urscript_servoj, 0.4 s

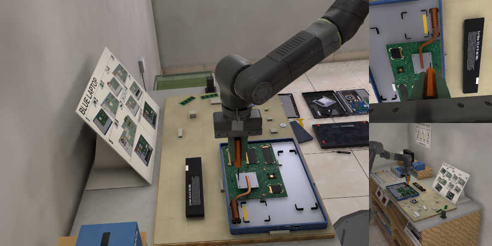R joints -52 48 61 0 71 116, 485 446 127, 0 0 -100, 90 44 0, 17. Torso joints 473. Base. Camera 226 1138 724, 42 -72 -55, -89 -44 -10
servoj([-0.9142, 0.8418, 1.0650, 0.0027, 1.2326, 2.0329])
rq_move(216)
set_torso([0.473])
set_base([0.000, 0.000, 0.0000])

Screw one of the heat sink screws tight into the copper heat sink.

servoj([-0.9140, 0.8390, 1.0647, 0.0015, 1.2379, 2.0411])
rq_move(255)
